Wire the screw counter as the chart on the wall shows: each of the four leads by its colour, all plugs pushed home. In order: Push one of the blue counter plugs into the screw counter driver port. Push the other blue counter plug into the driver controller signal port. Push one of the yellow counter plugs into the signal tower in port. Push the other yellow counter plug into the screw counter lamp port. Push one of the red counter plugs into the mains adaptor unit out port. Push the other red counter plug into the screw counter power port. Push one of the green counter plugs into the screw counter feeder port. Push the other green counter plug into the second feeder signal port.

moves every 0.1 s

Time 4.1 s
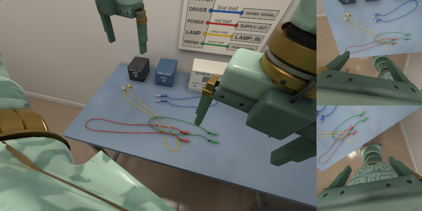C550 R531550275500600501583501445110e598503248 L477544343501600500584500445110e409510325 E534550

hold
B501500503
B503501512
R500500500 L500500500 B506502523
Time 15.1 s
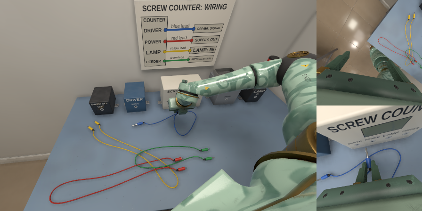C546 R522625362495591542599500513013e590546329 L389546256500600501585500553110e376512187 E469546

R479509504e476503512
R485507505
R493503503
R498501500
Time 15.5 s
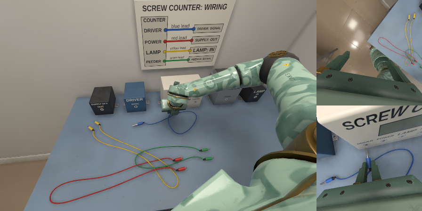C546 R516628364495591542599500512013e583547332 L389546256500600501585500553110e376512187 E469546

R500500500
hold
hold
R502499504
R503499509
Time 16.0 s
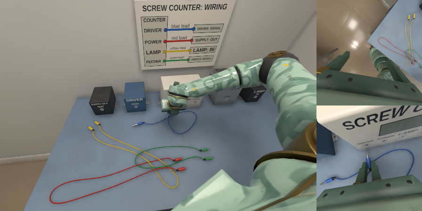C546 R516628365495591542599500512013e583548332 L389546256500600501585499553110e376512187 E469546

R502500511
R500500509
hold
hold
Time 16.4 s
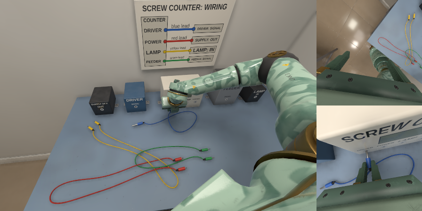C546 R516628369495591542599500512013e583548332 L389546256500600501585499553110e376512187 E469546

hold
hold
R500499505
R499499510
R498499514
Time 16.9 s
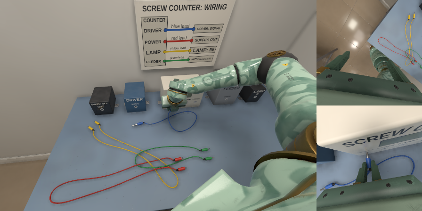C546 R516628371495591541599500512013e582548333 L389546256500600501585499553110e376512188 E469546

R498500516500500500500
R498500515
R498500517
hold
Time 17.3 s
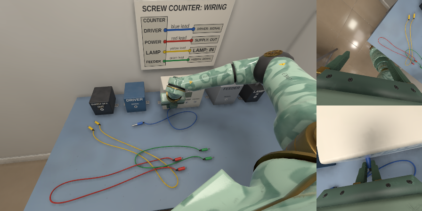C546 R515628374496592540599500512013e580548334 L389546256500600501585499553110e376512188 E469546

hold
R500500503
R500499499
R500499498
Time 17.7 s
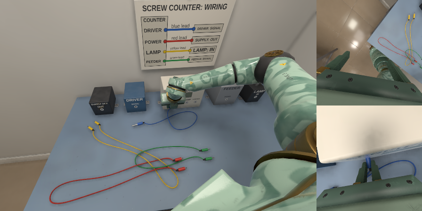C546 R516628374495591541599500512013e581548333 L389546256500600501585500553110e376512187 E469546

R500499498
hold
hold
R500499498500500500516
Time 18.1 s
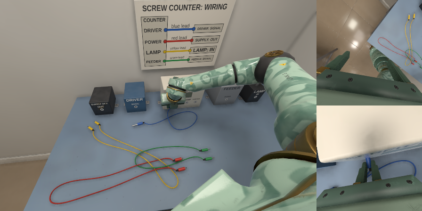C546 R516628374495591541599500512013e581548333 L389546256500600501585500553110e376512187 E469546

hold
hold
hold
R501498499
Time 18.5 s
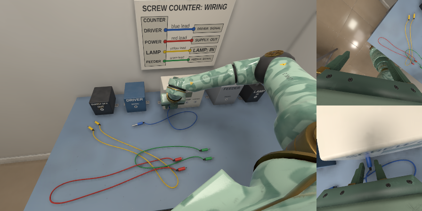C546 R516628373495591541599500512029e581548333 L389546256500600501585500553110e376512187 E469546

R501490493
R501479486500499500500
R499469478501496500503
R494466473501491500500
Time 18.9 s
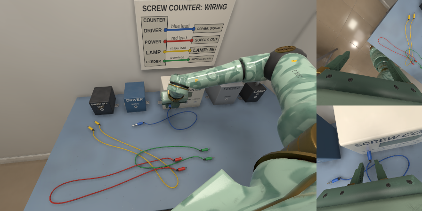C546 R515619367493591542599500516032e584544332 L389546256500600501585499553110e376512187 E469546

R482475476501482500500
R470489482501473500500
R464500487502468501500
R463504489502467502500
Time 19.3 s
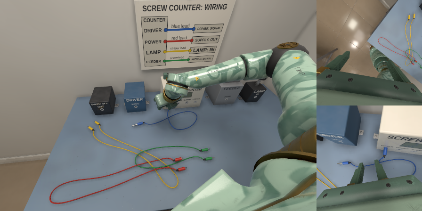C546 R503615360478590538586499551032e584542332 L389546256500600501585499553110e377512187 E469546

R464506489501467502500
R464507490501468502500
R465509490501469502500
R466511491501470503500e480501507
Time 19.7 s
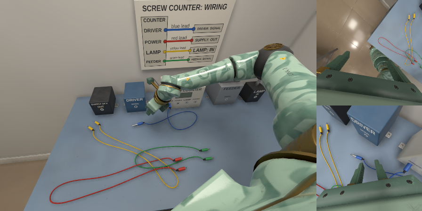C546 R488618356461588526555500584032e578544335 L389546256500600501585500553110e376512187 E469546

R469512491501472503500e480503506
R471512492501474503500e481505505
R477511493500479502500e481502505
R484508495500485502500e478487506
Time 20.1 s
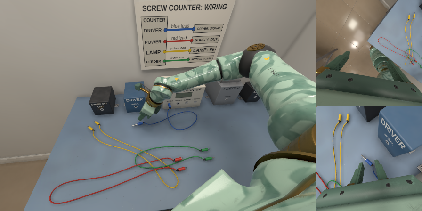C546 R477623352452587511524500597032e569545337 L389546256500600501585500553110e376512187 E469546

R492503498e484484504
R498500500
R501500499500500500500
hold
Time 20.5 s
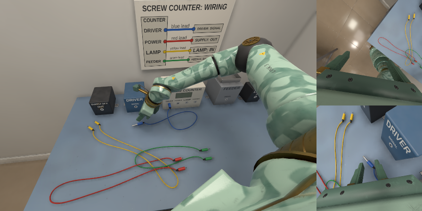C546 R476624352451587510520500598032e565541338 L389546256500600501585500553110e376512187 E469546

R500501500
R499510500
R499521500
R500526501
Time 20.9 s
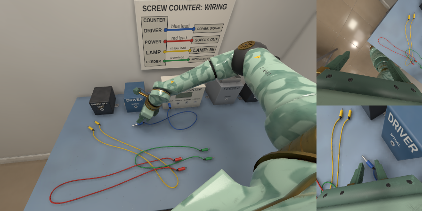C546 R476630352451587510520500598032e564543338 L389546256500600501585499553110e376512187 E469546

R500524500
R500520500
R500514500
R501508499
